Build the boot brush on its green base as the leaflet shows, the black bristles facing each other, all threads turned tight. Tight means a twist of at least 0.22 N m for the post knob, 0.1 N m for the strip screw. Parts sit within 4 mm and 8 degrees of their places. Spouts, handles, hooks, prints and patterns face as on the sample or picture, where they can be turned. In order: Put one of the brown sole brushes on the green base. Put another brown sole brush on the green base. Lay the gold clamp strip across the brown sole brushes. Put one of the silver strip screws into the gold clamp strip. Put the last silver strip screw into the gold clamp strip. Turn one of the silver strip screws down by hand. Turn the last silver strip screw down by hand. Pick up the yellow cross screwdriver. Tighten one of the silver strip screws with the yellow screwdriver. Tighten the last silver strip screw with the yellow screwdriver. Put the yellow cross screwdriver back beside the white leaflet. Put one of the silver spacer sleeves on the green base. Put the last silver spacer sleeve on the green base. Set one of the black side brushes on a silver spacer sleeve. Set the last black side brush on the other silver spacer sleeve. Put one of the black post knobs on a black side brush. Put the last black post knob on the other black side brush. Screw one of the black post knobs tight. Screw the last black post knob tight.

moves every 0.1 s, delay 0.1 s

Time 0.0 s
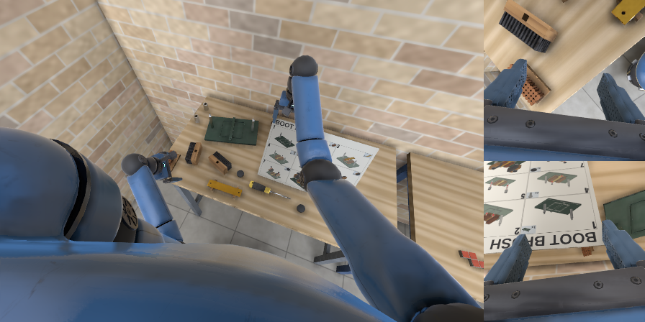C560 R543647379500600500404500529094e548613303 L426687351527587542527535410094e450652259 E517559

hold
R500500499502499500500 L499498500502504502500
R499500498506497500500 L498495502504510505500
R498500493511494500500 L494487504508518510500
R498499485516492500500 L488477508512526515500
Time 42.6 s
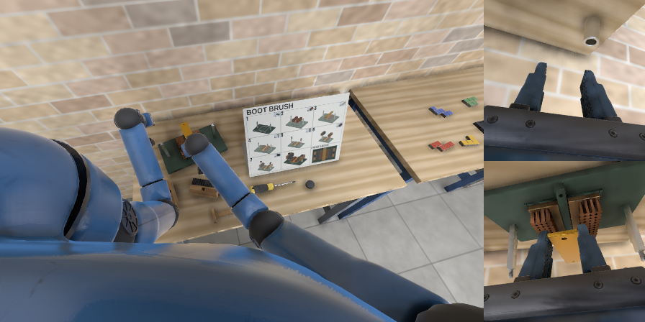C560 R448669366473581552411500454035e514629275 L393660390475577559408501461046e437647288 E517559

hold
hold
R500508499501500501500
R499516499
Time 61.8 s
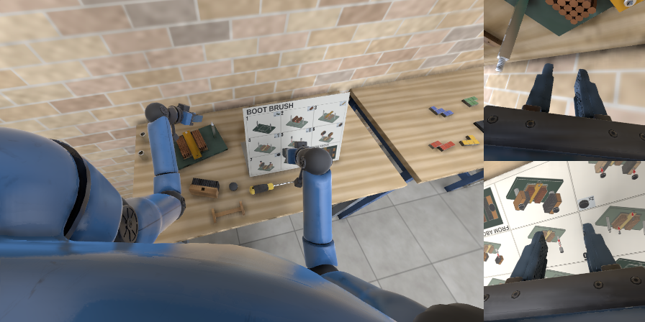C560 R546657353496577564400500495048e552651245 L451663405541570558415506553030e442645294 E517559

L557497508501516501500
L557500503501516500500
L557504498501516500500
L557508494502516500500
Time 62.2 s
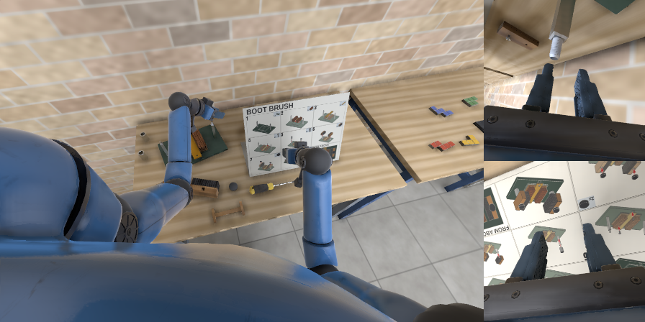C560 R546657353496577564400500495048e552651246 L480663408554571545433504574030e449641304 E517559

L555512490503515499500
L552516487503514498500
L544518487503513499500
L534516490503510499500
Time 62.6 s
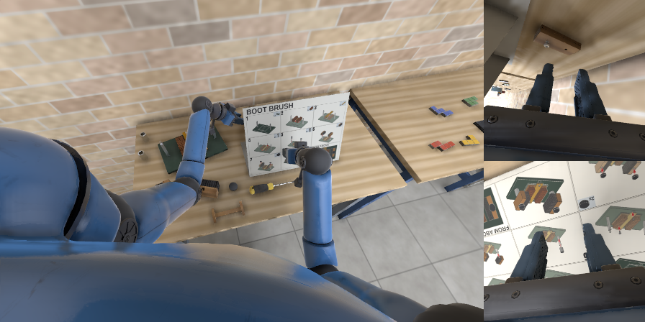C560 R546657353496577564400500495048e552651246 L502670403564568535451501587030e455640304 E517559

L523513495502507499500
L513509499501504499500
L506504500
hold
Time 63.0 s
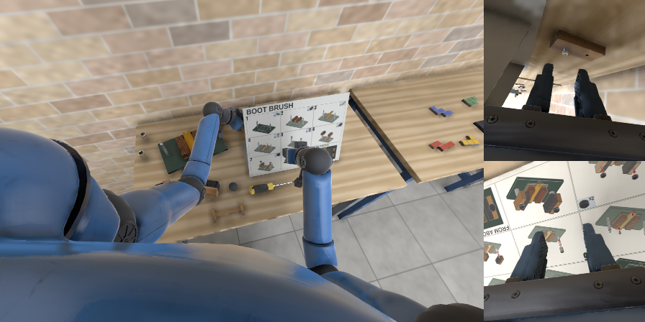C560 R546657353496577564400500495048e552651245 L510674402567567532457500590030e457640305 E517559

hold
hold
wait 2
L504505503
L509510505
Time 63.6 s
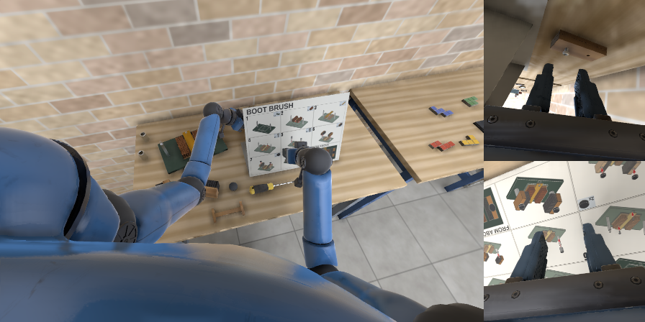C560 R546657353496577564400500495048e552651246 L510674402567567532457500590030e457640305 E517559

L514514507
L517516508
L516516507
L513513506500500500500
